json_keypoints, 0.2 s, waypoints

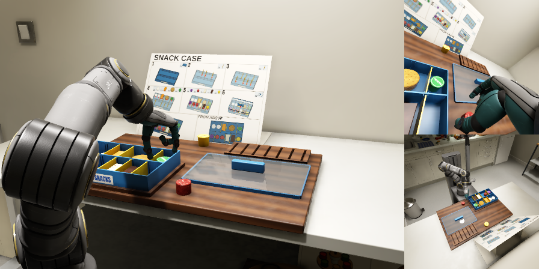R 344 -65 110, 13 6 -99, 78 -62 6, 30, tips 13 10 104, 13 68 105, 5 37 63. Base. Camera -365 -441 406, 88 35 -31, 36 -93 -2
{"arm": {"points": [328.4, -72.3, 228.9, 324.2, -49.3, 108.6, 363.0, -80.3, 111.6], "thumb": [12.6, 10.0, 104.4], "index": [12.7, 68.1, 105.4], "middle": [5.0, 36.7, 62.6]}, "base": [0.0, 0.0, 0.000]}

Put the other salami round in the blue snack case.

{"arm": {"points": [331.7, -90.0, 225.4, 319.6, -72.5, 104.7, 363.9, -95.7, 107.3], "thumb": [12.8, 9.7, 104.5], "index": [12.7, 68.1, 105.5], "middle": [4.7, 36.8, 62.0]}}
